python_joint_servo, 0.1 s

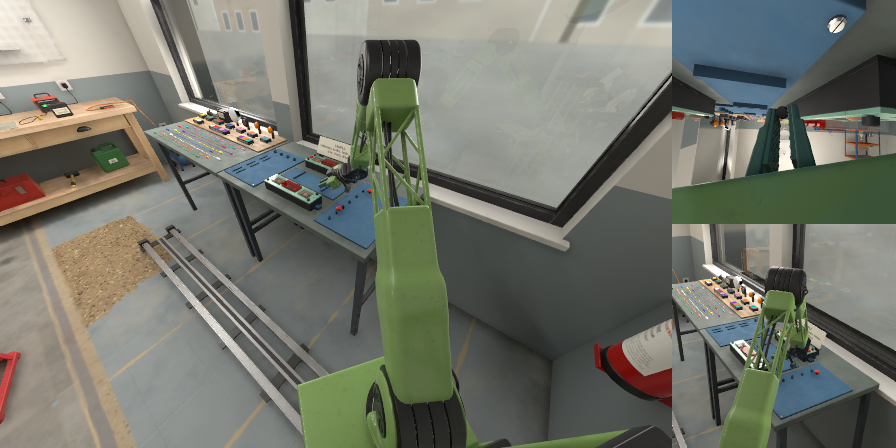R joints 12 45 105 94 44 21, 966 -15 868, 54 59 -60, -83 49 -26, 13. Torso joints 546. Base. Head -16 42. Camera 20 172 1474, 71 -20 -67, -28 -96 0
arm.servo_j([0.202, 0.779, 1.826, 1.634, 0.764, 0.366])
arm.gripper.move(0.013)
torso.move(0.546)
base.move(0.000, 0.000, 0.000)
head.move(-0.279, 0.735)

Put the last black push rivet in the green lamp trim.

arm.servo_j([0.144, 0.785, 1.706, 1.329, 0.713, 0.329])
arm.gripper.move(0.008)
